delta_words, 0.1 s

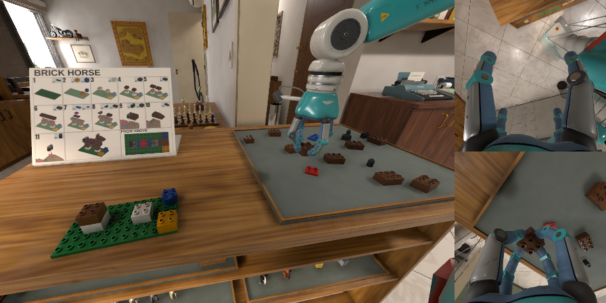R 187 169 345, -1 100 1, 99 1 13, 25, tips 0 -18 123, 19 0 122, 0 20 122, -19 0 122. L -399 -209 -93, 0 100 0, 82 0 58, 126, tips 0 73 123, 73 0 123, 0 -73 123, -73 0 123. Base. Head -35 28. Camera 1099, 0 46 89, 100 0 0

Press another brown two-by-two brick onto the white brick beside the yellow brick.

R left 53 up 2 near 13 ccw 1 close 15t500530479i462500470m500460467r538500469 L right 0 tipaway 0 B500500500 E500500
